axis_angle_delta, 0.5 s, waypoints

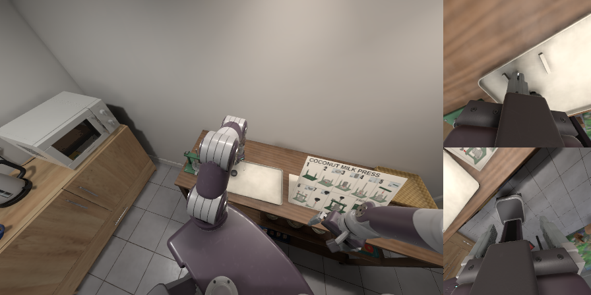R 321 -139 264, 0 0 -100, 0 -100 0, 94. L 421 376 33, 0 0 -100, -18 -98 0, 3. Base. Head 47 52. Camera -6 56 872, 42 45 -79, 73 -68 0

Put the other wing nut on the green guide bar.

right position: 0.0 0.0 0.0; rotation: 0.32 -0.95 0.01 0.1
left position: -2.0 1.2 8.2; rotation: -0.01 0.00 1.00 24.3; gripper: 0.0
base: 0.0 0.0 0.0
